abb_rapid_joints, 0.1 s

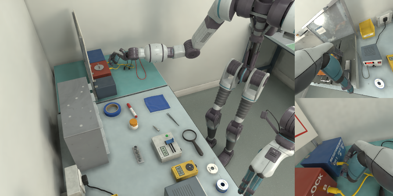R joints 2 24 39 82 -20 -48 115, 435 -901 35, 67 -38 -64, -49 -87 0, 0, tips 24 47 133, 27 72 135, 9 55 84. L joints 45 38 -14 96 38 -87 14, 755 393 319, 0 0 -100, -100 0 0, 119, tips 21 13 152, 30 -130 154, 6 -130 154. Torso joints 568. Base. Camera 1286 408 1088, -51 -52 -69, -70 71 -2
T_ROB_R: MoveAbsJ [1.7,23.6,38.7,82.4,-20.4,-47.6,114.8], vmax, fine, tool0;
T_ROB_R: g_MoveTo 0.0;
T_ROB_R: Set_thumb [24.4,46.5,133.0];
T_ROB_R: Set_index [27.0,71.9,134.5];
T_ROB_R: Set_middle [8.7,54.5,83.7];
T_ROB_L: MoveAbsJ [45.0,38.5,-13.6,96.0,37.5,-87.4,14.4], vmax, fine, tool0;
T_ROB_L: g_MoveTo 119.0;
T_ROB_L: Set_thumb [21.4,13.5,151.9];
T_ROB_L: Set_index [29.9,-129.6,153.6];
T_ROB_L: Set_middle [5.8,-130.1,154.5];
Set_torso [567.5];
Set_base [0.0,0.0,0.0];

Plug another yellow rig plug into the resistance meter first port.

T_ROB_R: MoveAbsJ [1.7,23.7,38.7,82.4,-20.3,-47.6,114.8], vmax, fine, tool0;
T_ROB_R: g_MoveTo 4.1;
T_ROB_R: Set_thumb [24.2,40.6,133.4];
T_ROB_R: Set_index [26.5,75.2,135.6];
T_ROB_R: Set_middle [8.7,54.0,92.3];
Set_base [0.1,0.0,0.0];
